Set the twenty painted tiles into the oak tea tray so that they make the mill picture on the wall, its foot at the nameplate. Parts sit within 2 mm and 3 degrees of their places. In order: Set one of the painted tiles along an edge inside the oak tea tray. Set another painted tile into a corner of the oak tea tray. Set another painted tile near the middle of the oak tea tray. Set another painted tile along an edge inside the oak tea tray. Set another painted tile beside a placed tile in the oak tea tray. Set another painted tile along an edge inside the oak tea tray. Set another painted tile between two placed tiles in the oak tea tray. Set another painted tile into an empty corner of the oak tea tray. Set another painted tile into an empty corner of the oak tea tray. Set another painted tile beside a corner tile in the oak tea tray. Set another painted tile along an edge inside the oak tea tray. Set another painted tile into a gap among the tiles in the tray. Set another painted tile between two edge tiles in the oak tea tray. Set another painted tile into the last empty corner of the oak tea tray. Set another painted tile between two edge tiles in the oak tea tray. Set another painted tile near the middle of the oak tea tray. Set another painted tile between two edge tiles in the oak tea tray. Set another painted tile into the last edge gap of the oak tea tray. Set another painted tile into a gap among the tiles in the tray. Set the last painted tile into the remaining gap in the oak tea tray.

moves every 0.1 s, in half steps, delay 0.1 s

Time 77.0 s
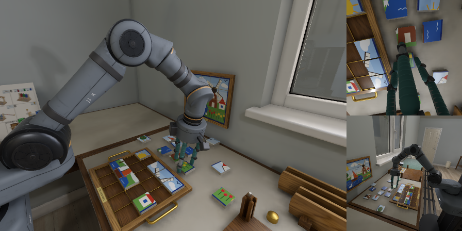C521 R508601384487598516536489593061e473495352

R491456489500512500500
R479464476501524502500
R464474459501542502500
R453480444501556502500
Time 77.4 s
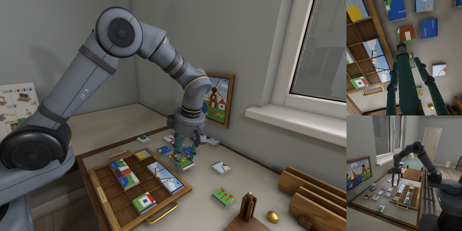C521 R506593382489598518545489589061e468490349

R442488430502570503500
R435494418502578503500
R432498412502578503500
R430500413501580502500e408470471
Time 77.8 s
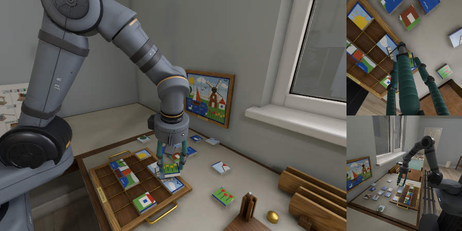C521 R496590370497597524578487562061e452479339

R431504411501580502500e404480487
R432506412501578502500e408488498
R443506427499564503500e427496506
R455508440499550503500e446498507
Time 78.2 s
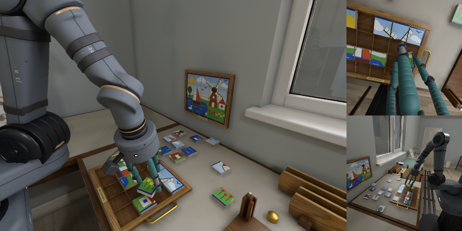C521 R479590348515596524599485499061e431474334

R462510448499542503500e460502503
R467512457498534501500e466504501
R473512467497526502500e478506499
R487512482497514502500e492504498
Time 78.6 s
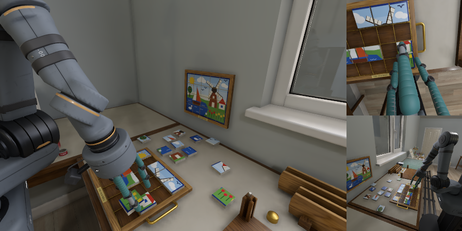C521 R471592337522596519593486466061e421474335

R499510494498504501500e501504497
hold
hold
R498500501
